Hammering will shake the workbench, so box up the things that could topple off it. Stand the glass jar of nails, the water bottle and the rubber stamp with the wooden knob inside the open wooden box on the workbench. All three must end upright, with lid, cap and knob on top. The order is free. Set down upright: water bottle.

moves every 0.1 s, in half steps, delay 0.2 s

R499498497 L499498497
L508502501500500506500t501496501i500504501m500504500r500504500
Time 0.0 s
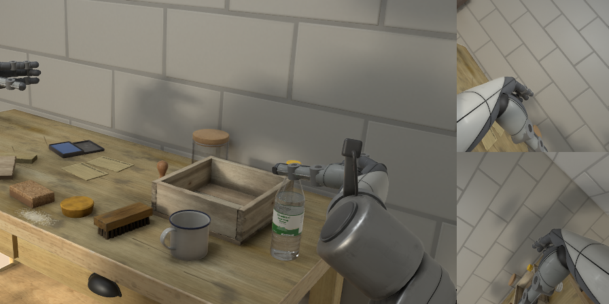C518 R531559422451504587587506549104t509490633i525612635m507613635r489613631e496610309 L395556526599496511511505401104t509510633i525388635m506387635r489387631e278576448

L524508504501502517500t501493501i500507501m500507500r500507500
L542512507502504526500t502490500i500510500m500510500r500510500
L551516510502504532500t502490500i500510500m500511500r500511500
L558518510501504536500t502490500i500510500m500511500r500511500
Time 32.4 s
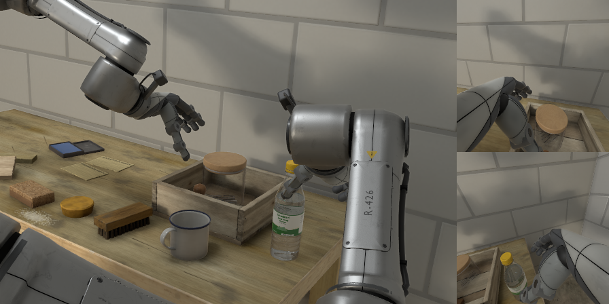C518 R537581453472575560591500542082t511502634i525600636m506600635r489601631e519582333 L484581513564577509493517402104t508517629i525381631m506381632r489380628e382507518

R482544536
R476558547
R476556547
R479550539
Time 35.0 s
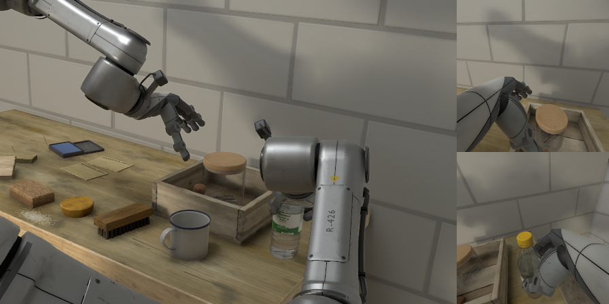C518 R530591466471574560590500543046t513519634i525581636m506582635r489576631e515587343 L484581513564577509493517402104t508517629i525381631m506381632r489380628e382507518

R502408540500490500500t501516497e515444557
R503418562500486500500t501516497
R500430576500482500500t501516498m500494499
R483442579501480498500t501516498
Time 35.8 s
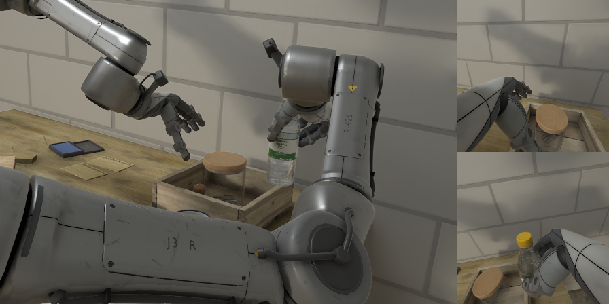C518 R523565490458575552578500563045t513519634i525581635m507581636r489575631e516566369 L484581513564577509493517402104t508517629i525381631m506381632r489380628e382507518

R430512515502484501500t501516497
R455514509500488500500t501516497
R479506501t501516497
Rt501516497m500493498
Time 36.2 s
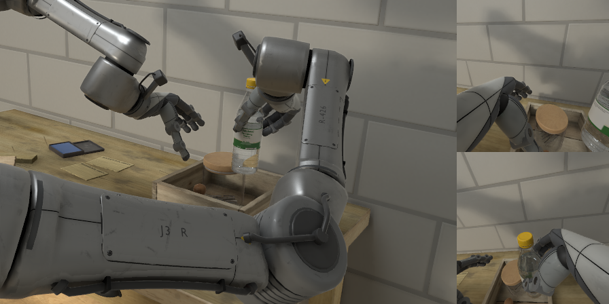C518 R509567493452574547570500571045t513520634i525581635m507581636r489575631e513569373 L484581513564577509493517402104t508517629i525381631m506381632r489380628e382507517

Rt501516497
Rt501516497
Rt501516497
Rt501516497
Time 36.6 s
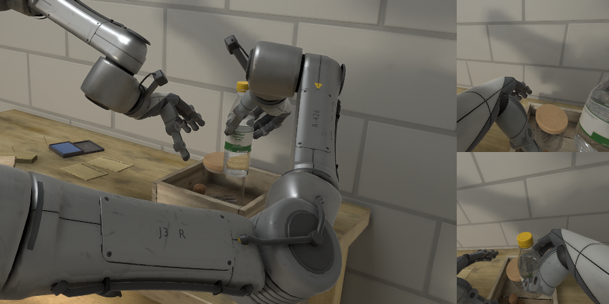C518 R508568494452574546569500572045t513520634i525581635m507581635r489575631e513569373 L484581513564577509493517402104t508517629i525381631m506381632r489380628e382507517

Rt501516497
Rt501516497
Rt501516497
Rt501516497
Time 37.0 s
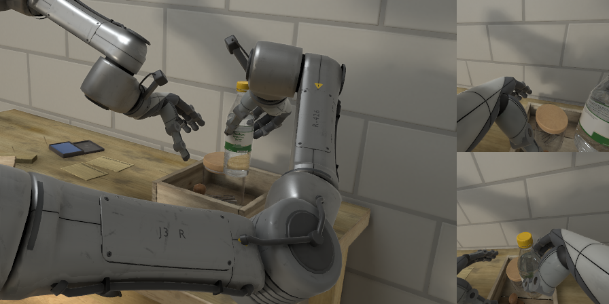C518 R508568494452574546569500572045t513520634i525581635m507581635r489575631e513569373 L484581513564577509493517402104t508517629i525381631m506381632r489380628e382507517

Rt501516497
R499500496t501516497
R499520496t501516497
R501546496t501516497
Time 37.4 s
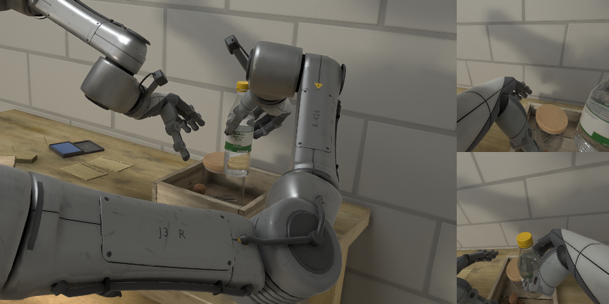C518 R508568494452574546569500572045t513520634i525581635m507581635r489575631e513569373 L484581513564577509493517402104t508517629i525381631m506381632r489380628e382507517

R501566496t501516497e482546490
R499576496t501516497
R499572496t501516497
R499562496t501516497
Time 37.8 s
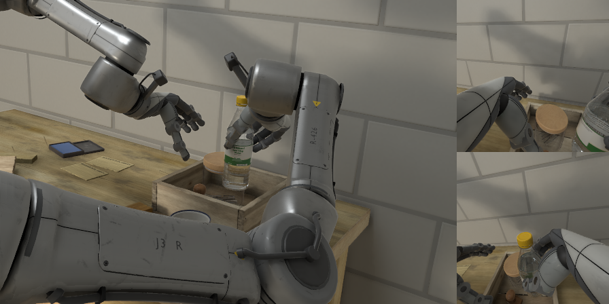C518 R508581494452574546569500572045t513520634i525581635m507581635r489575631e510577371 L484581513564577509493517402104t508517629i525381631m506381632r489380628e382507518

R499546497t501516497
R499534497t501516497
R499520496t501516497
R499512496t501516497
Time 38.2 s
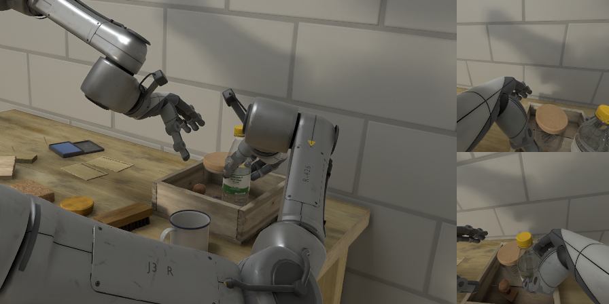C518 R508591494451574546569500572045t513520634i525581635m507581635r489575631e508583369 L484581513564577509493517402104t508517629i525381631m506381632r489380628e382507518

R499504496t501516497
Rt501516497
Rt501516497
Rt501515497
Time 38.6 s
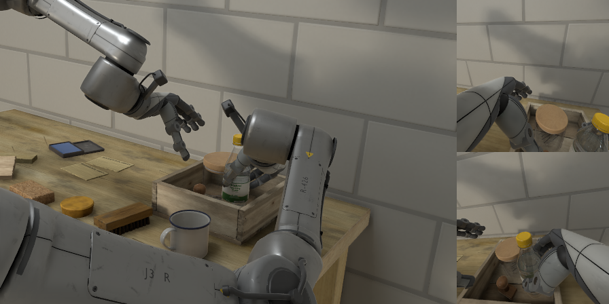C518 R508594493452574546569500572045t513520634i525581635m507581635r489575631e508584368 L484581513564577509493517402104t508517629i525381631m506381632r489380628e382507518

R499502497t501512498i499494499m500495498
R499500497t500504500i500498500m500498500
Rt500499500i500501500m500501500
Rr500501500
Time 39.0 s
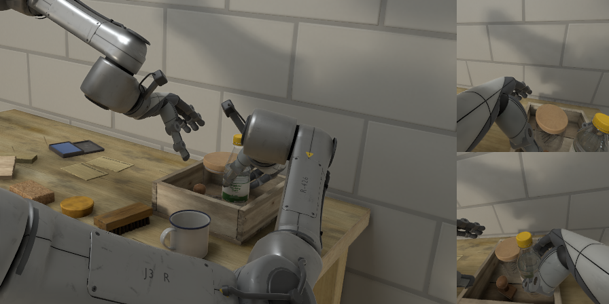C518 R508594493452574546569500572045t513520634i525581635m507581635r489575631e508584369 L484581513564577509493517402104t508517629i525381631m506381632r489380628e382507518

Ri500501500m500501500r500502500
Rt500499500m500501500
Rt500498500i500503500m500503500r500504500
Rt499494500i499506500m500507500r500509500
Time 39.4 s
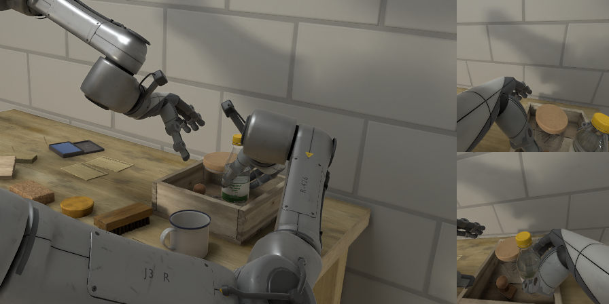C518 R508594493452574546569500572050t513517634i526583636m507584635r489577631e508584369 L484581513564577509493517402104t508517629i525381631m506381632r489380628e382507518

Rt499491500i499511500m499509500r500514500
R499496497t499491500i499510500m499509500r500515500
R501494496i500506500
R511486487t500498500
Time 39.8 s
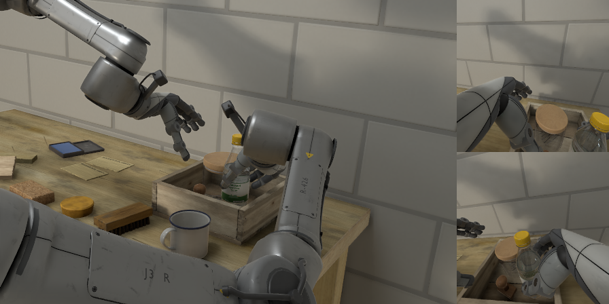C518 R508594493452574546569500572065t512510634i525591636m507591635r489588631e508584368 L484581513564577509493517402104t508517629i525381631m506381632r489380628e382507518

R521476475r500502500e508498488
R533462462
R542452455
R551444447
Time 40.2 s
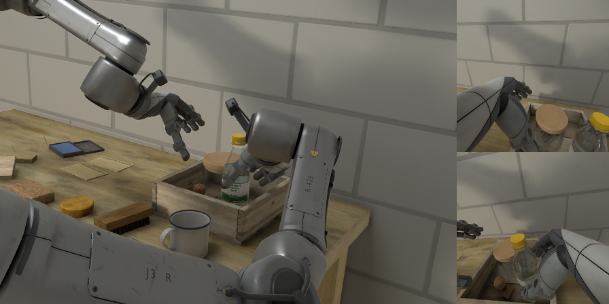C518 R511591490452574546569500572072t511507634i525595636m506595635r489595631e510583366 L484581513564577509493517402104t508517629i525381631m506381632r489380628e382507517

R552442443
R549446447
R540454456e515482480
R523472474
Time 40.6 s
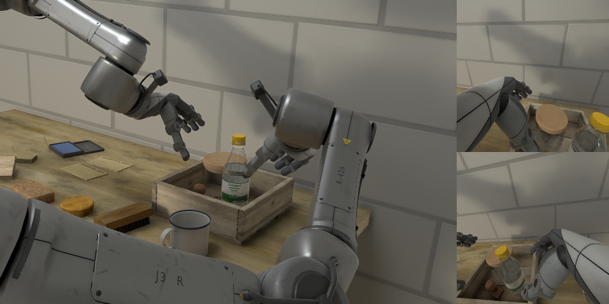C518 R521580480452574546569500572072t511507634i525595636m506595635r489595631e516577358 L484581513564577509493517402104t508517629i525381631m506381632r489380628e382507518

hold
hold
hold
hold
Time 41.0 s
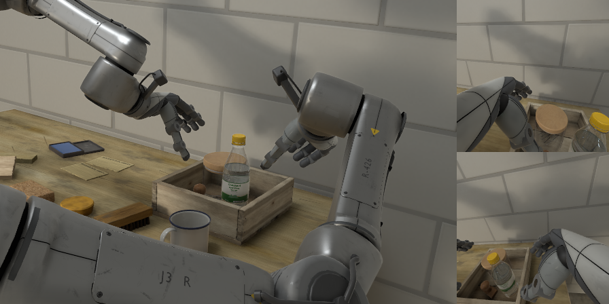C518 R526576476452574546569500572072t511507634i525595636m506595635r489595631e517576357 L484581513564577509493517402104t508517629i525381631m506381632r489380628e382507518

hold
hold
hold
hold
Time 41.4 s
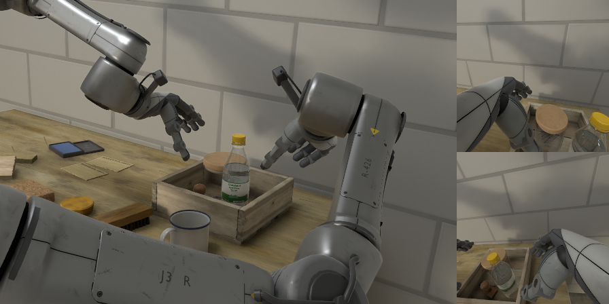C518 R526576476452574546569500572072t511507634i525595636m506595635r489595631e517576357 L484581513564577509493517402104t508517629i525381631m506381632r489380628e382507518

hold
hold
hold
hold
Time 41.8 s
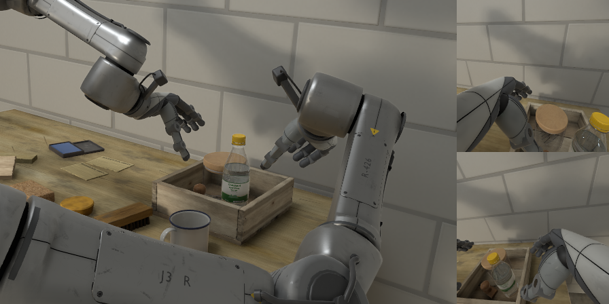C518 R526576476452574546569500572072t511507634i525595636m506595635r489595631e517576357 L484581513564577509493517402104t508517629i525381631m506381632r489380628e382507518

done
